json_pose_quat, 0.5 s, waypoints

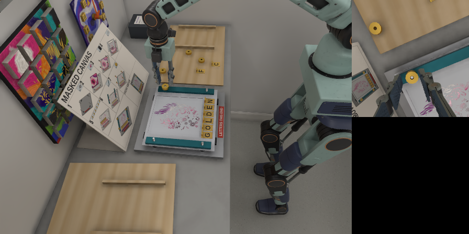R 616 -2 92, -1 0 -100, -99 15 1, 38. Base. Camera 429 731 799, 13 -61 -78, -99 -13 -6
{"arm": {"position": [0.616, -0.002, 0.092], "rotation": [0.002, 0.653, -0.757, -0.004], "gripper": 0.038}, "base": [0.000, 0.000, 0.000]}

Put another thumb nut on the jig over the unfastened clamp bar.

{"arm": {"position": [0.633, -0.067, 0.096], "rotation": [0.003, 0.892, -0.452, -0.002]}}
